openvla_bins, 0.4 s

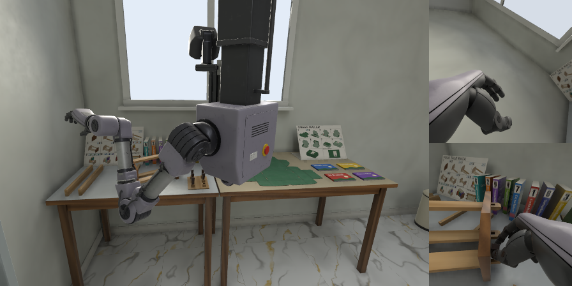R -238 135 1522, -49 87 9, -28 -26 92, 0, tips 16 36 125, 21 58 125, 5 45 63, -12 43 56, -28 40 51. L -559 -66 952, -70 46 55, 40 89 -23, 42, tips 15 -18 124, 23 -75 126, 5 -75 125, -13 -76 122, -34 -76 110. Base. Camera 1438, 2 -96 -28

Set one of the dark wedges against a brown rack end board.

126 130 131 123 129 123 2 128 130 127 128 126 127 128 128 128 128 128 128 128 128 128 128 128 128 128 128 128 112 128 128 128 128 128 128 128 128 128 128 128 128 128 128 128 128 128 128
